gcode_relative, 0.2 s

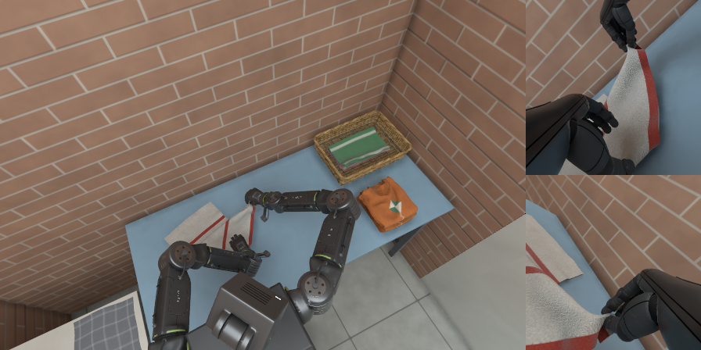R 584 -212 101, 29 18 -94, 82 46 34, 0, tips 10 34 103, 18 44 106, 1 44 106, -10 39 103, -24 40 92. L 434 -99 55, 24 2 -97, -97 -3 -24, 44, tips 13 -11 105, 18 -67 105, 3 -68 105, -10 -68 102, -23 -70 91. Base. Camera -30 -69 1328, 49 -18 -85, -45 -89 -7

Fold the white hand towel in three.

T2 G91 G1 X0.8 Y-2.1 Z-10.5 A0.0 B0.0 C0.0 S44.5
